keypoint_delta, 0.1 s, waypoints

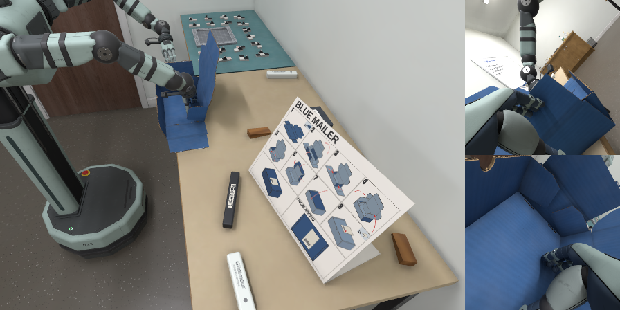R -179 715 994, 3 100 -2, 1 2 100, 81, tips 13 -7 104, 18 87 105, 3 87 106, -10 87 102. L -281 620 1178, 16 87 -47, -28 50 82, 81, tips 13 8 104, 18 -84 106, 3 -87 105, -11 -88 103. Base. Camera 1511, 1 71 70, 100 -1 0

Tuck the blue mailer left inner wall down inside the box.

R500514505495494490497503490t499500501i499500500m496508499r500500500 L514513493506494477493486490t500499500i500498499m500502500r500501500 B500500500
